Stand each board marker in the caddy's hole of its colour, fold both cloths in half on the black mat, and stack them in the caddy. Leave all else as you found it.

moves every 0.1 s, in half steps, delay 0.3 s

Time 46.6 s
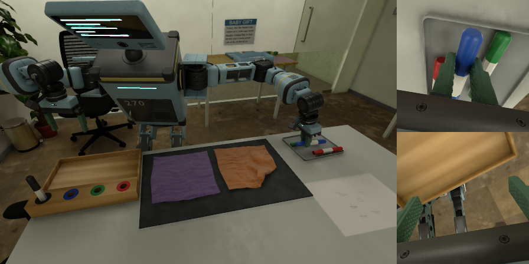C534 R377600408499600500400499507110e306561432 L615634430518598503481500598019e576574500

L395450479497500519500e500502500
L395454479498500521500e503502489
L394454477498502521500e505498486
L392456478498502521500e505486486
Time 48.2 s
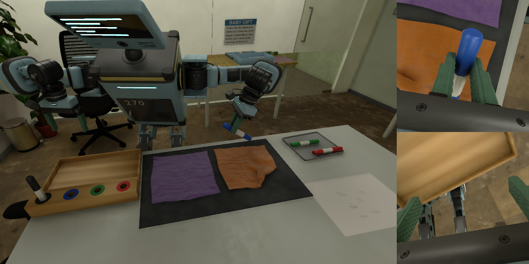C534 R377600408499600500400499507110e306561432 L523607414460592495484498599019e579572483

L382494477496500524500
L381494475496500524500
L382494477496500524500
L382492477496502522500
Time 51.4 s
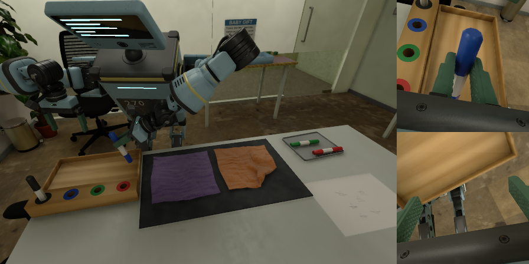C534 R377600408499600500400499507110e306562432 L421606394413549490488499599019e529534409

L422496426497500518500e474610451
L419494425497502519500e466620458
L419492425497502519500e457626466
L427496429497500518500e450622476
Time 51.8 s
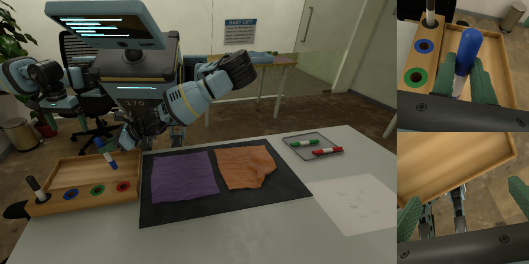C534 R377600408499600500400499507110e306562432 L408605382409540490489499599019e526554399

L435504437496498516500
L452510455497498513500
L475520476
L489524491499500502500
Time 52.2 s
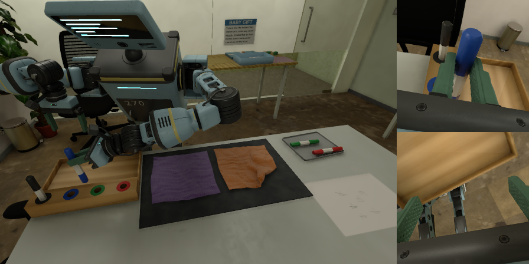C534 R377600407499600500400499507110e306561432 L391604367404528491490500599019e515579394

L496524499
L499522504
L499518504
L499520504
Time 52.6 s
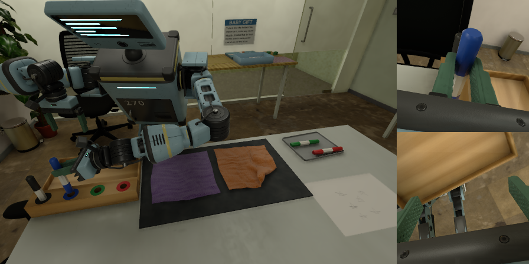C534 R377600408499600500400499507110e306561432 L386609362403523490490500599019e511589394

L499526502
L500532500
L501536498
L501532498
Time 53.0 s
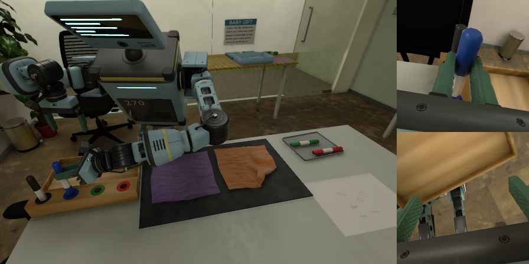C534 R377600408499600500400499507110e306561432 L386613363403523490490500599019e511593395

L500524500
L500512500
hold
hold
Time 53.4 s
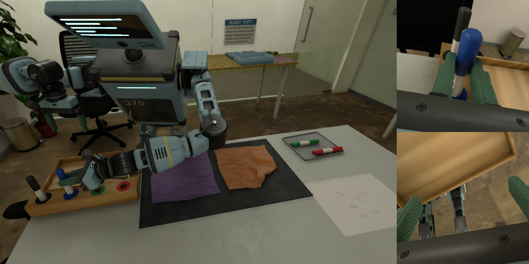C534 R377600408499600500400499507110e306561432 L386620362403523490490500599019e510599397

L500502500500500500523
hold
hold
hold
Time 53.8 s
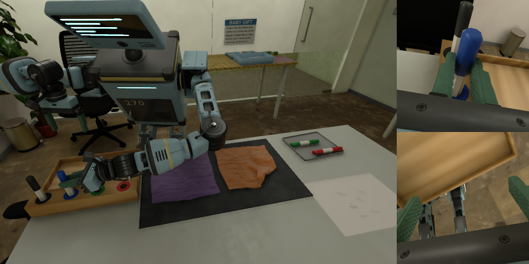C534 R377600408499600500400499507110e306561432 L386621362403523490490500599020e510599397

hold
L509496502
L519490503499500498500
L538482504501500496500
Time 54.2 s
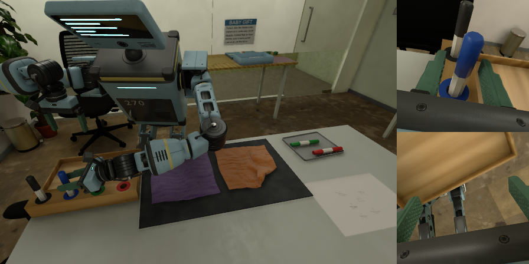C534 R377600408499600500400499507110e306561432 L386621362403523490490500599042e510600397

L558474509502500493500
L578470514501500489500
L587470522503500487500
L593474528503500482500
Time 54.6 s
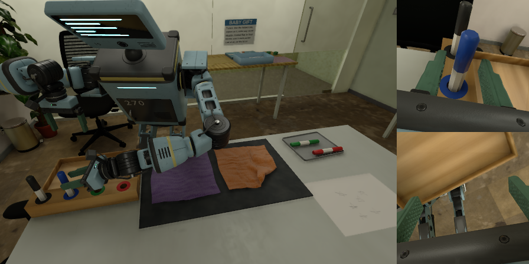C534 R377600408499600500400499507110e306561432 L392618363404525490489500599042e518593397

L599478535503500481495
L601480536503500481500
L602484538503500481500
L602490538504500478500
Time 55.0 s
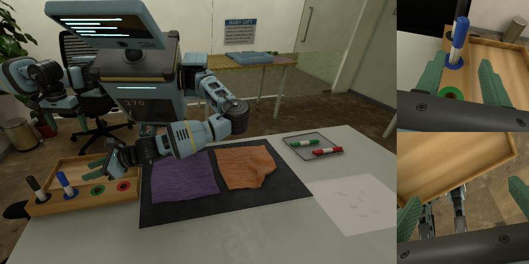C534 R377600408500600500400500507110e306561432 L411612368407536490489500599042e536576401

L602496538504500478500
Re502500499 L602500540504500478500e568470566
L604504540504500478500e566476573
L604506540504500478500
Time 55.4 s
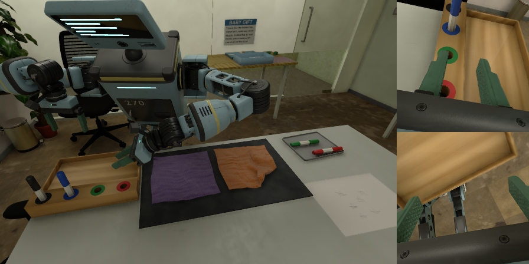C534 R377600408500600500400500507110e306561432 L433610376414549490488499599037e552566413

L606506539504500476500
L606504537504500476500
L606504537504500478500
L606504539504500478500
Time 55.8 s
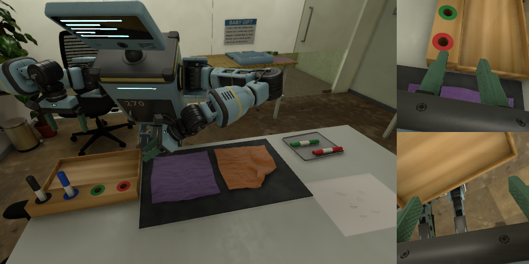C534 R377600408500600500400500507110e306562432 L455610384422562491487498599037e566564430

L606506539504500476500
L608506539504500476500
L608504537504500476500
L608504537504500476500
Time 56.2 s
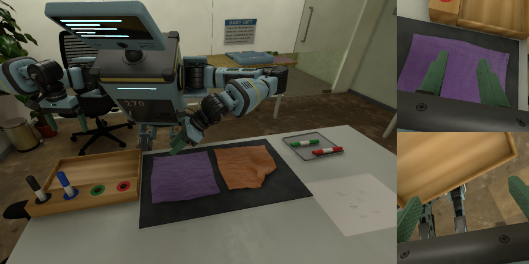C534 R377600408500600500400500507110e306562432 L478611393433574492485498599037e575568449

L608504539504500476500
L608504539504500478500
L610502538504500478500
L610504538504500476500
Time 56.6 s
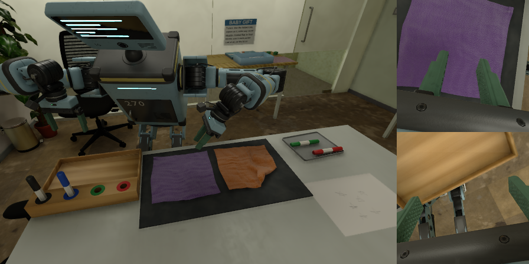C534 R377600408500600500400500507110e306562432 L500612401447584493484498599037e579575466

L610504538506500476500
L610502538506500476500e493524552
L610502538504500476500e492518554
L610502538504500476500e492506554
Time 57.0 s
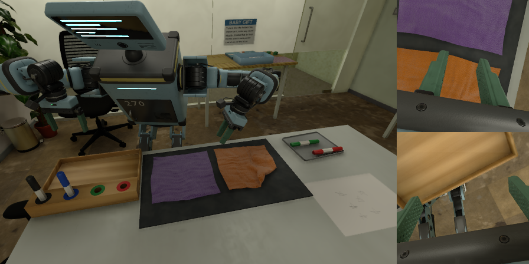C534 R377600408499600500400500507110e306562432 L523613409461592495483499599037e579580481

L611502542506500476500e492490548
L611500540506500476500e493472550
Re500502500 L611500540504500478500e489460551
L611498540504500478500e488454547
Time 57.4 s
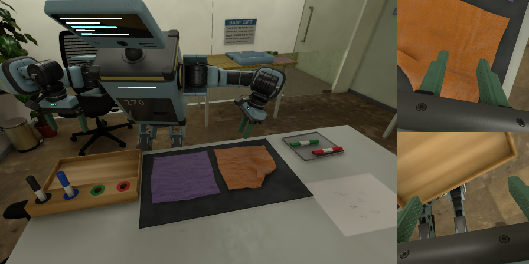C534 R377600408499600500400499507110e306562432 L546613417476597497483499598037e577582492

L611500540504498476500e487456543
L610498538504498476500e487452535
L608500539504500476500
L604508538504500478500
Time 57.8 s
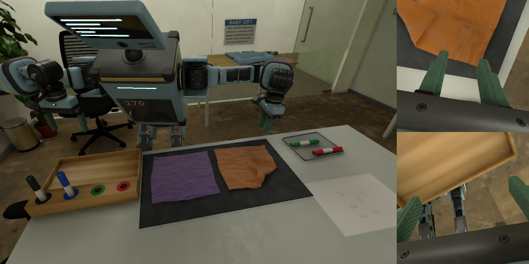C534 R377600408499600500400499507110e306561432 L570613426492600500482499598037e575573503

L599520535503500481500
L593538535503500482500e494500514
L586554532502500483500e495506512
L581564530502498485500e496508509
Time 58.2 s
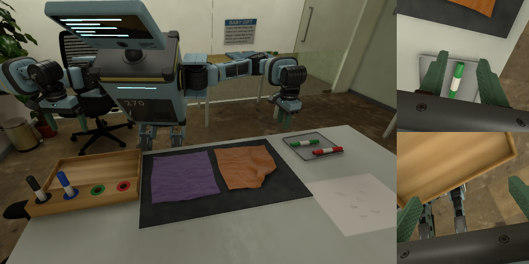C534 R377600408499600500400499507110e306562432 L592614434507600502481499598037e572568508

L576566527503498487500
L562554520501500489500
L541538514500500492500
L521520507
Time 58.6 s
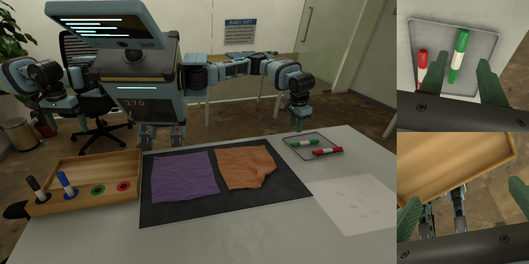C534 R377600408499600500400500507110e306562432 L611626441519598505480499598037e572569510

L509508502
L502502499
hold
hold
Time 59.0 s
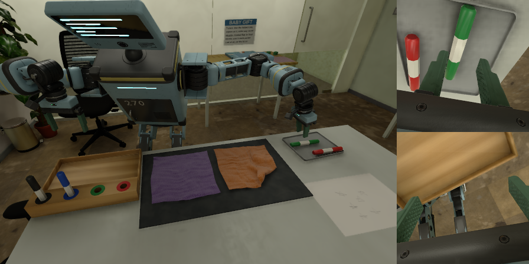C534 R377600408499600500400499507110e306562432 L619633443523597505480500598037e572569510

L500508500500502500500
L503520497500504500500
L505536495
L505548495498504499500e503514495
L503548497
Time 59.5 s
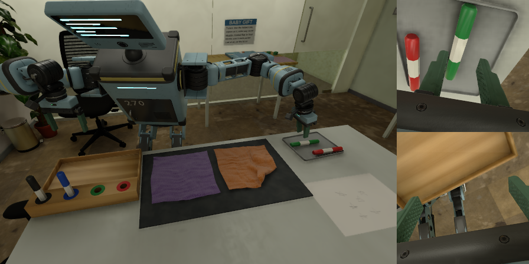C534 R377600408499600500400499507110e306562432 L619634443523597505481500598037e572569509

L502540499
L500530500
L500520500
L500510500
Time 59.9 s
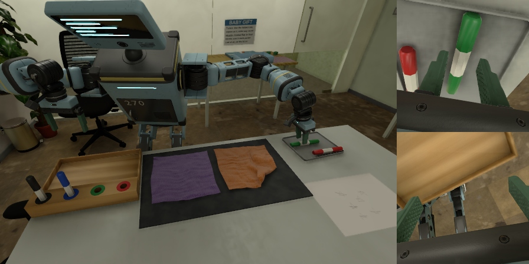C534 R377600408499600500400499507110e306562432 L620644443524597503483501598037e573572508

hold
hold
L500500500500500500478
hold
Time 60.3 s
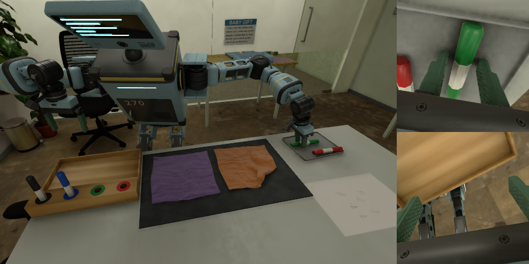C534 R377600408499600500400499507110e306562432 L620648442524597503483501598037e573572507

hold
hold
hold
hold
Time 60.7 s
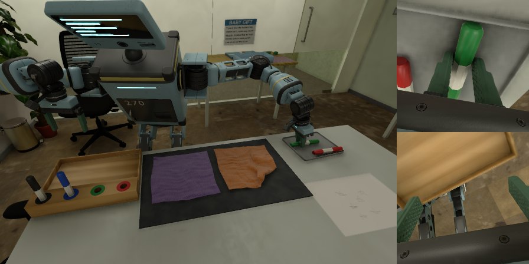C534 R377600408499600500400499507110e306562432 L620648442524597503483501598020e573572507

L493484498501500502500
L487466497499500504500
L474442497500500508500e494494514
L461424494501500510500e494494514
L444422486500500515500e496492507
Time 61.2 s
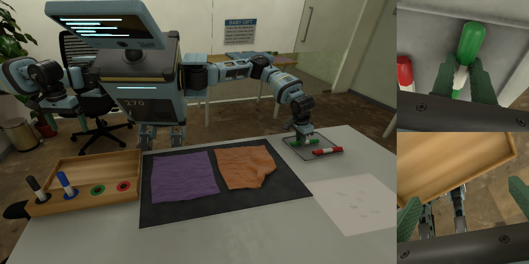C534 R377600407499600500400499507110e306562432 L619644442523597503483501598019e573571508

Re499494502 L428430478498500517500e497492505
L413442472499500519500e500496500
L405448470497500519500e501500498
L402452467497500519500e504504493
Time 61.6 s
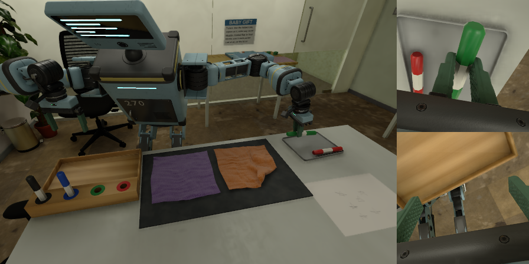C534 R377601408499600500400499507110e306561432 L607628439513599502483500599019e571570510

L400452467498500521500e508506483
L399454466498500521500
L399458466498500521500
L399466466498500521500
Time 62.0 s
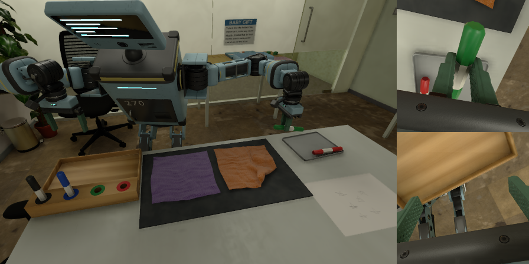C534 R377600408499600500400499507110e306561432 L586617433499600500483499599019e572570509

L395474467498500521500e512506468
L392484463496500522500e513514463
L390492464496502522500
L390496464496502522500
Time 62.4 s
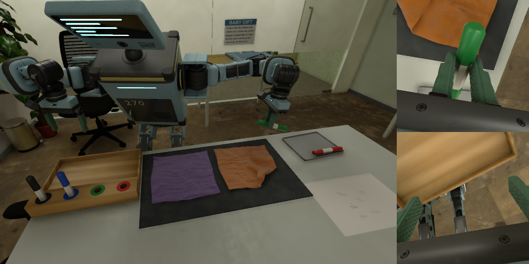C534 R377600408499600500400499507110e306561432 L564609426484599499484498599019e575570503

L390496464496500522500
L390496462496500522500e512508447
L388496462496500522500
L388494462496500522500
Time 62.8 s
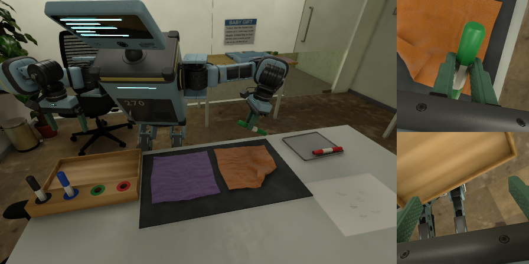C534 R377600408499600500400499507110e306561432 L541608419469595497485499599019e577571494

L390494464498500523500
L390494464496500524500
L390494464496500522500
L390494464496500522500
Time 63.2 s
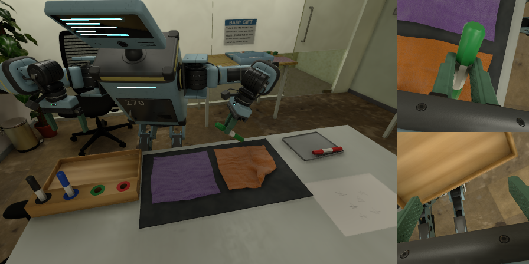C534 R377600408499600500400499507110e306561433 L517607411455589495486498599019e579571481

L390494462496500522500
L390494462496500522500
L390494462496500522500
L390494462496500522500
